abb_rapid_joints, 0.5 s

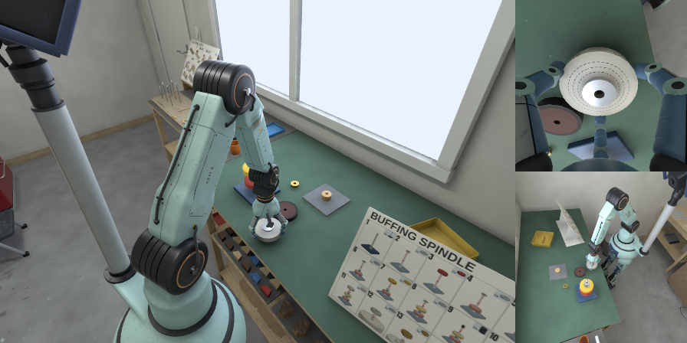R joints -8 31 129 -2 16 -98, 369 54 36, 0 0 -100, -32 95 0, 92, tips 0 -58 147, 46 25 146, -46 25 146. Torso joints 318. Base. Camera -147 -400 824, 58 54 -61, 64 -76 -6
MoveAbsJ [-8.2,31.1,128.5,-2.5,16.1,-97.9], vmax, fine, tool0;
g_MoveTo 92.3;
Set_thumb [0.0,-57.5,147.1];
Set_index [45.7,25.4,146.4];
Set_middle [-46.1,25.3,146.5];
Set_torso [317.9];
Set_base [0.0,0.0,0.0];

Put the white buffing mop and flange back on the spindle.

MoveAbsJ [-12.2,21.2,121.7,-1.7,33.0,-85.2], vmax, fine, tool0;
g_MoveTo 77.4;
Set_thumb [0.0,-43.5,146.9];
Set_index [25.7,14.5,143.5];
Set_middle [-25.3,15.3,143.5];
Set_base [-0.1,0.2,0.0];
